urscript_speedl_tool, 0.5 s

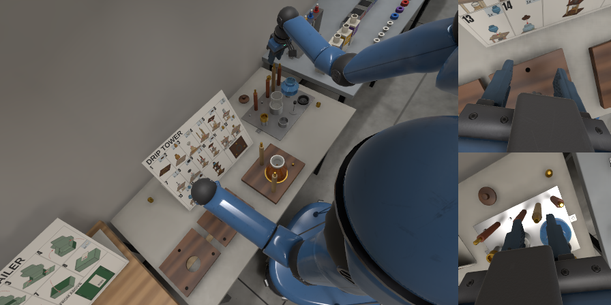R 109 780 920, -16 96 21, 81 1 59, 34. L -177 857 322, -12 94 32, 94 0 35, 61. Base. Camera 988, -11 86 49, 99 12 0

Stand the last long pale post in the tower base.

speedl(in_tool([-0.028, 0.005, 0.121, -0.01, 0.01, 0.01]), a=5) # right
rq_move(163) # right
speedl(in_tool([0.000, 0.000, 0.000, 0.00, 0.00, 0.00]), a=5) # left
rq_move(91) # left
set_base([0.000, 0.000, 0.000])
